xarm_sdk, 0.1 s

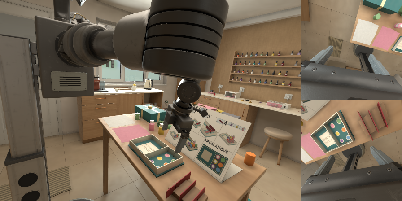R 343 -449 214, 3 27 -96, -29 -92 -27, 110. L 429 428 468, 0 0 -100, 0 -100 0, 110. Base. Camera -28 -772 466, 60 77 -22, 79 -60 8
right.set_servo_cartesian([343.4, -448.5, 213.5, -164.3, 2.8, -16.8])
right.set_gripper_position(850)
left.set_servo_cartesian([428.7, 427.7, 467.8, -180.0, 0.0, 0.0])
left.set_gripper_position(850)
base.move(0.0, 0.0, 0.0)

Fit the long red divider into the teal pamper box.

right.set_servo_cartesian([352.8, -426.1, 200.5, -166.7, 2.2, -10.4])
left.set_servo_cartesian([428.5, 427.8, 467.7, -180.0, 0.0, 0.0])
